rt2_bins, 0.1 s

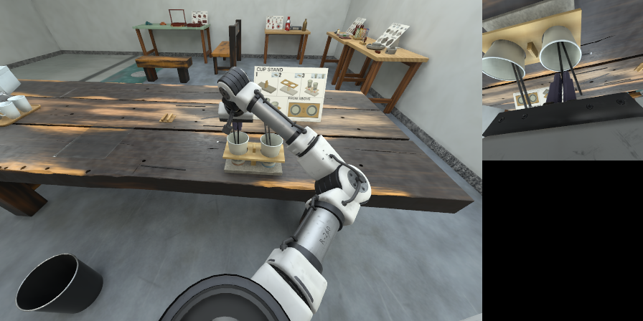R 810 -127 204, 47 -14 -87, 28 96 0, 5. Base. Camera 251 -18 563, 71 -15 -68, -21 -98 0

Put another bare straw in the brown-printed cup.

0 128 128 128 128 128 128 193 128 128 128
